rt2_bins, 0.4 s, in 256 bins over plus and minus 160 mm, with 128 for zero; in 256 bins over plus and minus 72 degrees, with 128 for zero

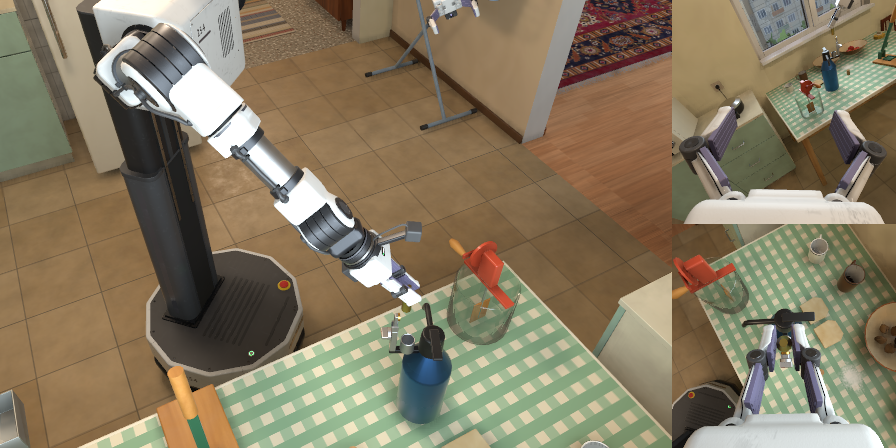R 695 -454 404, 62 19 -76, 29 -96 0, 16. L 630 363 496, 40 -91 -7, -85 -34 -40, 96. Camera 758 -1080 1192, -21 67 -71, 95 30 0

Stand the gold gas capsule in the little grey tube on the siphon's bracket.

0 133 130 118 128 128 128 254 128 128 128 128 128 128 0
